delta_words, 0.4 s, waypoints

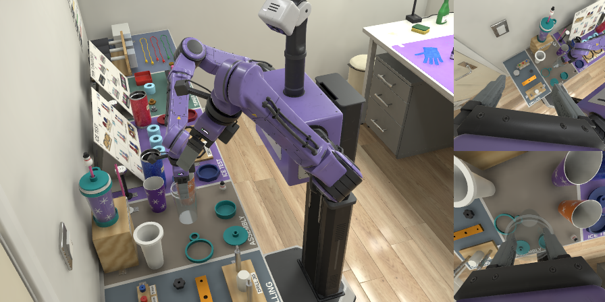R -207 1020 1107, 0 100 0, -13 0 99, 55. L -99 579 750, -46 86 21, 44 2 90, 94. Base. Camera 2019, -4 62 79, 100 6 0

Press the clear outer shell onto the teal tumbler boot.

R right 84 down 1 away 50 ccw 29 open 12 L right 0 tipaway 0 B500500500
